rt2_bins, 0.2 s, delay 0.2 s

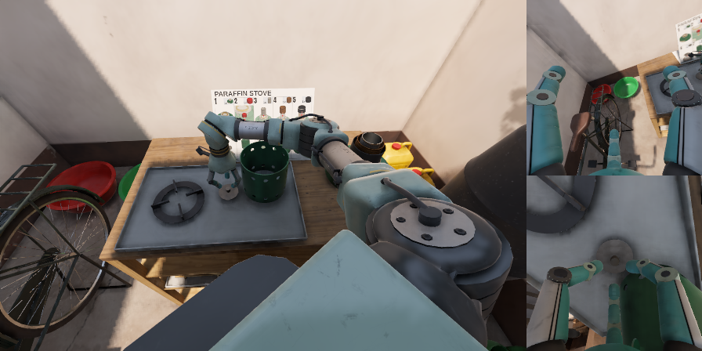R 548 -242 929, 0 0 -100, -8 -100 0, 39, tips 0 -28 146, 24 14 146, -24 14 147. L 474 312 1393, 86 -38 -35, -39 -92 5, 142, tips 0 82 147, 71 -41 147, -71 -41 147. Base. Head -38 49. Camera 87 -47 1516, 52 -41 -75, -62 -78 0

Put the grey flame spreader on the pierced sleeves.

0 128 128 119 129 128 128 212 128 131 128 125 127 128 131 127 128 128 128 128 128 128 128 0 128 128 128 128 128 128 128 128 128 128 128 128 128 128
